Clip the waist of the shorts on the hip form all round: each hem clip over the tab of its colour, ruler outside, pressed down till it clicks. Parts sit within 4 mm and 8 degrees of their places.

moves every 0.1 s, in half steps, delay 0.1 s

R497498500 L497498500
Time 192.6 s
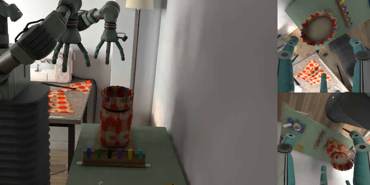C518 R436569549500600500498500600142t500418647i571541647m429541647e425537486 L469574626500600500501500400142t500582647i571459647m429459647e423534676

B501496500
B504486499
B508473498
B512460497
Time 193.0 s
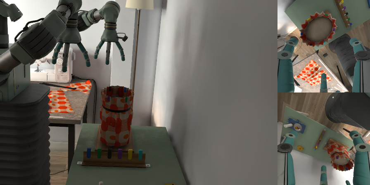C518 R437568547500600499498501600142t500418647i571541647m429541647e425537483 L470575624500600499501499400142t500582647i571459647m429459647e424534674

B515450496
B516443495
B517441495
B517442496
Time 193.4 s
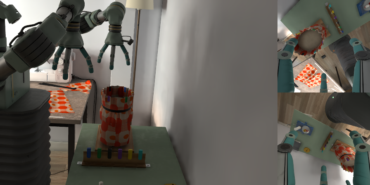C518 R445569518499600500500500600142t500418647i571541647m429541647e432537455 L479575594500600500500500400142t500582647i571459647m429459647e434534645

B515447496
B513455496
B510466497
B506479498
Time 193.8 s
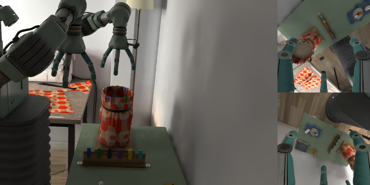C518 R449569498499600501500499600142t500418647i571541647m429541647e436537439 L485574574500600500499500400142t500582647i571459647m429459647e439534629

B502492499
hold
hold
hold
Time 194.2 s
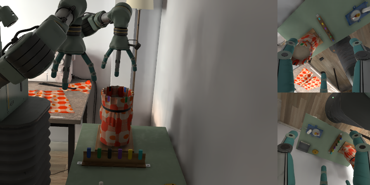C518 R450568497500600500500500600142t500418647i571541647m429541647e437537434 L485574573500600500499500400142t500582647i571459647m429459647e440534624

hold
hold
hold
hold
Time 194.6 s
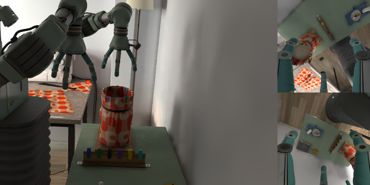C518 R450569495499600500501500600142t500418647i571541647m429541647e437537433 L486575571500600500499500400142t500582647i571459647m429459647e441534623

hold
hold
hold
hold
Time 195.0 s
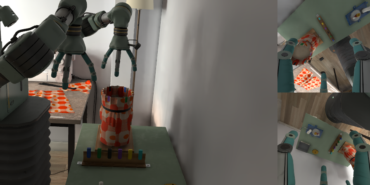C518 R450568496500600500501500600142t500418647i571541647m429541647e437537433 L485575572500600500499500400142t500582647i571459647m429459647e441534623

hold
L525514493500482500500t500495500i495503500m505503500
L553534486500464500500t500488500i489506500m511506500
L585564477500440500500t500488500i490506500m510506500
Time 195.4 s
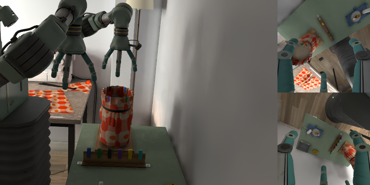C518 R450568496500600500501500600142t500418647i571541647m429541647e437537433 L489576571500600500506500400136t500577647i566462647m434462647e443535621

L602590474501426499500t500490500i491505500m509505500
L604612475501416499500t500494500i490506500m510505500
L594628477501412499500t500495500i490506500m510506500
L580640480500410497500t500495500i490506500m509506500
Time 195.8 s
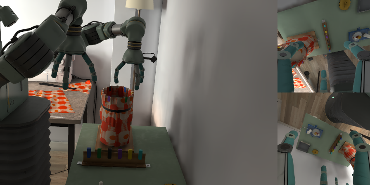C518 R450569496499600500501500600142t500418647i571541647m429541647e437537433 L505592567499600500547501412110t500566647i553469647m447469647e452546612

L566648484500410497500t500494500i490506500m509506500
L552656487500410497500t500493500i490506500m510506500
L541660491499410499500t500492500i490506500m510505500
L531664493500410500500t500491500i490506500m510505500
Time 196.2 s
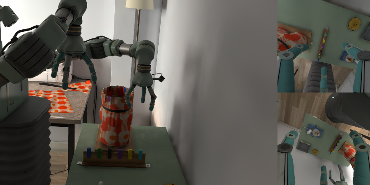C518 R450569496500600500501500600142t500418647i571541647m429541647e437537433 L514614565500600500579500439090t500559647i543475647m456475647e458558609

L521664495500410500500t500491500i490506500m510506500e520628483
L512664495501410499500t500491500i489506500m511506500e512626484
L507662498500414497500t500490500i489506500m511506500
L501642499500436497500t500488500i489506500m511506500
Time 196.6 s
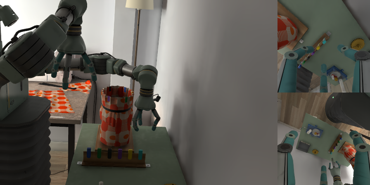C518 R450568496500600500501500600142t500418647i571541647m429541647e437537433 L518640564499600500599501484065t500548647i532482647m468481647e462577607

L499614501499460499500t500488500i489506500m511507500
L497572500t500487500i495503500m505503500
Lt500487499i495503499m505503499
Lt500487500
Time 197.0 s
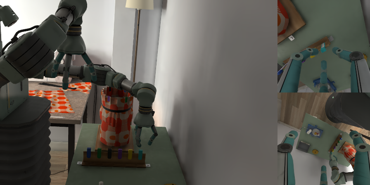C518 R450569496499600500501500600142t500418647i571541647m429541647e437537433 L518658564500600500600500507037t500530647i521488647m478487647e461592605

Lt500494498i489506496m511507496
Lt500498500i499501500m502501500
Lt500495498i495503498m505503498
Lt500487496i489506494m511506494
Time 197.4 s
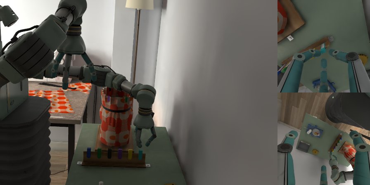C518 R450569496500600500501500600142t500418647i571541647m429541647e437537433 L518659564500600500600500507024t500523646i516491645m484491645e461592605

Lt500499500i501500500m500499500
L496496502t500503502i506496503m494497503
L494494503
hold
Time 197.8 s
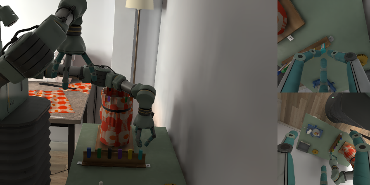C518 R450569496499600500501500600142t500418647i571541647m429541647e437537433 L518659564500600500600500507024t500521646i517490646m483490646e461592606

hold
Li501500500
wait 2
L498518496
L500536494t500499500i499500500m501500500
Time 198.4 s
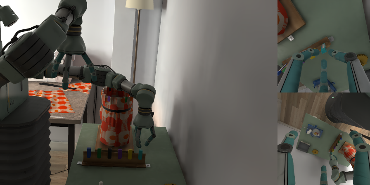C518 R450569496500600500501500600142t500418647i571541647m429541647e437537433 L518659564500600500600500507028t500522647i519489647m481490647e461592606

L500548494t500496499i495503498m506503498
L500542497501498499500t500497500i497502500m503501500
L499528499t500495500i496502500m504502500
L497518500i497501501m503502501
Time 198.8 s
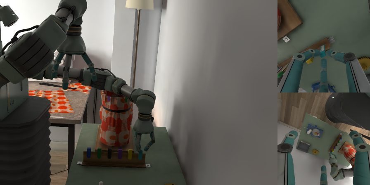C518 R450569496499600500501500600142t500418647i571541647m429541647e437537433 L519665563500600500600500507021t500519646i516491646m484491646e461596604

L497506500500500500500t500495500i496502500m504502500
Lt500495500i496503500m504503500
L497498500t500495500i496503500m505503500
Li499501500m501501500
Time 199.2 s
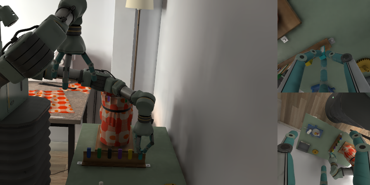C518 R450568496500600500501500600142t500418647i571541647m429541647e437537433 L519667563500600500600500507012t500513647i513493647m487493647e461597603

Lt500491495i487507492m513507492
Lt500483489i476513483m524513483
Lt500481488i474514481m526514481
Lt500483489i476513482m524513482
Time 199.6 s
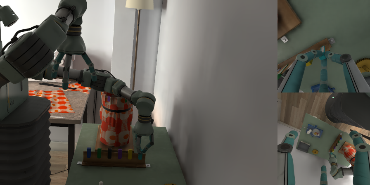C518 R450569496499600500501500600142t500418647i571541647m429541647e437537433 L519667563500600500600500507007t500510645i511494646m489494646e461597603

L497492500t500482489i473514480m527514480
L496466502m527514479
L496432502t500481488i472515479m528515478
L497396500500494500500
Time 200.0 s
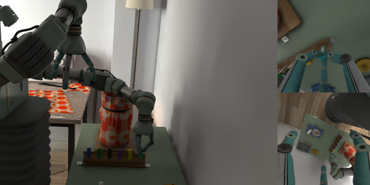C518 R450569496499600500501500600142t500418647i571541647m429541647e437537433 L519663563500600500600500507007t500510645i511494646m489495646e461595604

L497372500500486500500m528514478
L496350502500470500500
L493334505500456500500
L488324511500444500500
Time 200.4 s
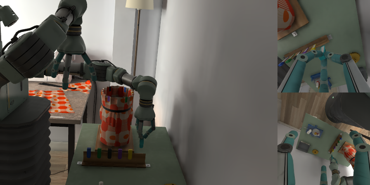C518 R450569496499600500501500600142t500418647i571541647m429541647e437537433 L519642563500600500598500520007t500510645i511494646m489495646e462582606

L481320518500438500500
L470322530500436500500
L458328543500436500500e475404531
L441342562500436500500e465418557
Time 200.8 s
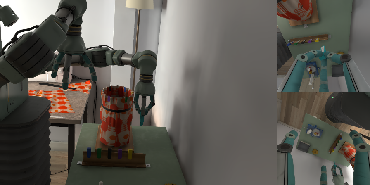C518 R450569496499600500501500600142t500418647i571541647m429541647e437537433 L516617566501600500588499548007t500510645i511494646m489495646e460569608

L425362580499436501500
L409392604499436501500
L396424619499436501500
L386456629500436500500i472514478
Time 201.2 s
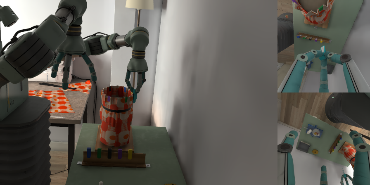C518 R450568496499600500501500600142t500418647i571541647m429541647e437537433 L505596579501600500566500575007t500510645i511494646m489495646e453557620

L381478635500434500500
L380492636500434500500
L380500639500436503500
L380502636500436503500i471514478m529513477
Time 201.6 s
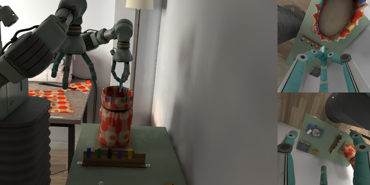C518 R450568496499600500501500600142t500418647i571541647m429541647e437537433 L487593600501600500535500594007t500510645i511494645m489495646e439557643

L382504633500438503500
L394506617501444501500
L414506595501454501500
L444504560501470501500
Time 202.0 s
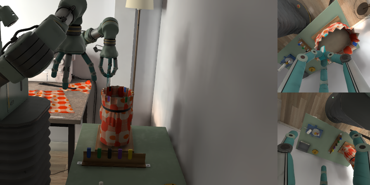C518 R450568496499600500501500600142t500418647i571541647m429541647e437537433 L469593621501600500502500600007t500510645i511494645m490495646e421561661

L469502528
hold
hold
hold
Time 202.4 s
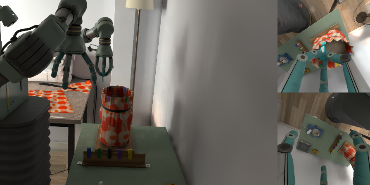C518 R450569496499600500501500600142t500418647i571541647m429541647e437537433 L464594626500600500493500600007t500510645i511494645m490495646e413563666

hold
hold
hold
hold
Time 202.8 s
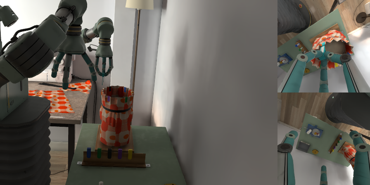C518 R450568496500600500501500600142t500418647i571541647m429541647e437537433 L463594626500600500493500600007t500510645i511494645m490495646e413563666

L498496496i470513477m530513477
hold
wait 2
L499514499496502499500
L499530501493504499500
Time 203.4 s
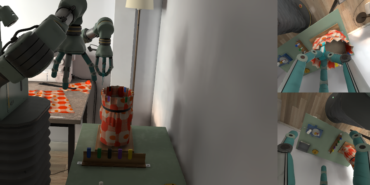C518 R450568496499600500501500600142t500418647i571541647m429541647e437537433 L464594626500600500493500600007t500510645i511494645m490494646e413563666

L499544501
L499546501
L501540499
L504532498
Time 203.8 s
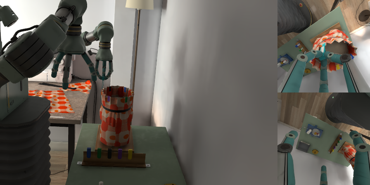C518 R450568496500600500501500600142t500418647i571541647m429541647e437537433 L464600626500600497494503600007t500510645i511494645m490494646e412567667

L503530497
L501534499
L497538497
L497542497
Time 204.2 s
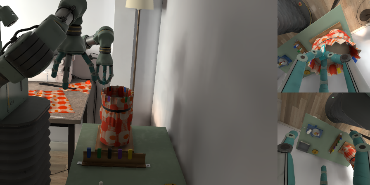C518 R450569496499600500501500600142t500418647i571541647m429541647e437537433 L465607626500600497494503600007t500510645i511494645m490494646e411572668

L494538497
L497532497
L497524497
L497518497t500482489i469513476m531513476
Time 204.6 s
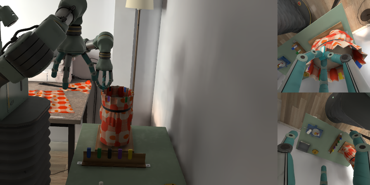C518 R450568496500600500501500600142t500418647i571541647m429541647e437537433 L464613626500600497494503600007t500510645i511494645m490495646e410575669

L498514496
L498518496
L498518496
Lt500479486i472516477m529516477
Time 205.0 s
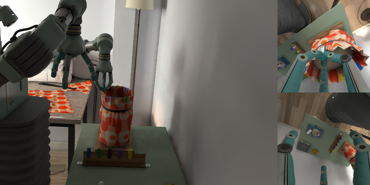C518 R450568496500600500501500600142t500418647i571541647m429541647e437537433 L464614627501600497494503600006t500510645i511494645m490495645e410575669

L498508496i471516477m529516476
L498500496
L498496496t500477485i470516476m530516475
L498492496i469516475m531516474
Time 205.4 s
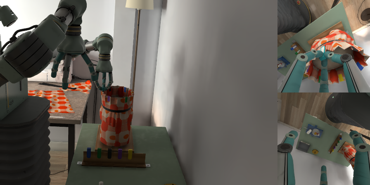C518 R450569496500600500501500600142t500418647i571541647m429541647e437537433 L464614627501600497494503600006t500510645i511495645m489496645e410575669

hold
hold
hold
L497494494t500482489i475513482m524513482
Lt500494497i491505495m509505495
